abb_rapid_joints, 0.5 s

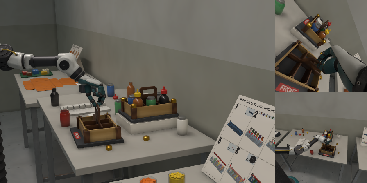R joints 27 59 46 53 -47 -26, 413 -784 1005, 0 -26 -97, 96 -27 7, 1, tips 15 39 124, 24 54 125, 6 55 125, -10 40 61, -20 36 58. Torso joints 457. Base. Camera -310 -2244 1431, 53 82 -23, 84 -55 -2
MoveAbsJ [27.5,58.9,46.0,52.7,-47.5,-26.4], vmax, fine, tool0;
g_MoveTo 0.7;
Set_thumb [14.7,38.7,123.8];
Set_index [23.6,54.2,125.1];
Set_middle [5.6,54.6,124.6];
Set_ring [-9.8,40.2,61.1];
Set_little [-19.5,36.4,58.0];
Set_torso [457.0];
Set_base [0.0,0.0,0.0];

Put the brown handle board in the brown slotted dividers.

MoveAbsJ [28.2,58.0,44.4,52.3,-46.4,-27.5], vmax, fine, tool0;
g_MoveTo 0.3;
Set_thumb [15.2,40.6,123.3];
Set_index [23.1,53.2,124.6];
Set_middle [5.7,54.1,124.1];
Set_ring [-9.9,40.4,60.5];
Set_little [-18.8,36.5,58.5];
Set_base [0.0,0.1,0.0];
